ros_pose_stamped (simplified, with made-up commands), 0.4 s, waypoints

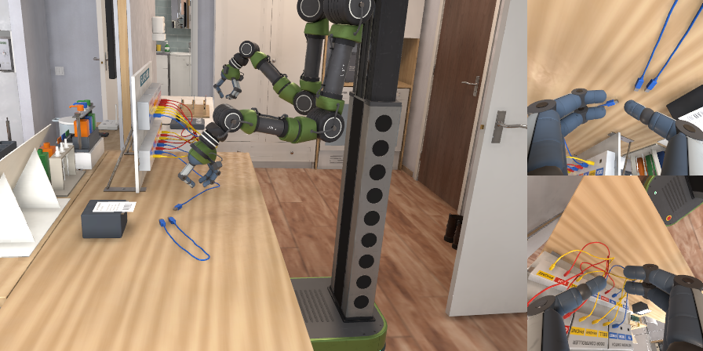R 423 -367 1080, 22 26 -94, -77 64 1, 21, tips 0 -19 129, 12 19 130, -12 18 131. L 541 335 924, 12 -22 -97, 85 53 -1, 22, tips 0 20 130, 12 -19 131, -12 -19 131. Base. Camera 543 1747 1429, -14 -94 -31, -99 13 5
right_pose: {position: {x: 0.4230, y: -0.3666, z: 1.0803}, orientation: {x: -0.415, y: 0.893, z: 0.076, w: 0.156}}
right_gripper: {position: 0.0209}
right_thumb: {thumb_x: 0.0000, thumb_y: -0.0195, thumb_z: 0.1294}
right_index: {index_x: 0.0115, index_y: 0.0186, index_z: 0.1305}
right_middle: {middle_x: -0.0115, middle_y: 0.0185, middle_z: 0.1308}
left_pose: {position: {x: 0.5414, y: 0.3351, z: 0.9243}, orientation: {x: 0.481, y: 0.867, z: -0.069, w: 0.110}}
left_gripper: {position: 0.0218}
left_thumb: {thumb_x: 0.0000, thumb_y: 0.0201, thumb_z: 0.1298}
left_index: {index_x: 0.0115, index_y: -0.0191, index_z: 0.1307}
left_middle: {middle_x: -0.0115, middle_y: -0.0185, middle_z: 0.1306}
base: {forward: 0.0000, left: 0.0000, turn_left: 0.000}

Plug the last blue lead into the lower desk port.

right_pose: {position: {x: 0.4228, y: -0.3667, z: 1.0802}, orientation: {x: -0.415, y: 0.893, z: 0.075, w: 0.156}}
right_gripper: {position: 0.0212}
right_thumb: {thumb_x: 0.0000, thumb_y: -0.0194, thumb_z: 0.1295}
right_index: {index_x: 0.0115, index_y: 0.0193, index_z: 0.1304}
right_middle: {middle_x: -0.0115, middle_y: 0.0190, middle_z: 0.1309}
left_pose: {position: {x: 0.6184, y: 0.3361, z: 0.8367}, orientation: {x: 0.512, y: 0.851, z: -0.063, w: 0.093}}
left_thumb: {thumb_x: 0.0000, thumb_y: 0.0190, thumb_z: 0.1293}
left_index: {index_x: 0.0115, index_y: -0.0192, index_z: 0.1302}
left_middle: {middle_x: -0.0115, middle_y: -0.0188, middle_z: 0.1312}
